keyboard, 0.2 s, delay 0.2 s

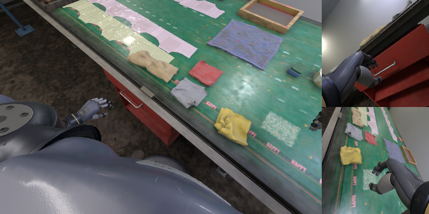R 442 345 100, 0 100 0, -30 0 95, 31, tips 15 24 124, 24 69 126, 6 70 125, -10 40 66, -21 39 59. L -271 603 303, 40 81 44, -54 59 -60, 35, tips 15 -21 125, 21 -71 125, 4 -72 125, -12 -72 122, -28 -73 109. Base. Head 22 62. Camera 1347, 0 88 47, 100 0 0

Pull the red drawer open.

L> d10 f9 w11 i1 l1 x11 middle 0 1 0
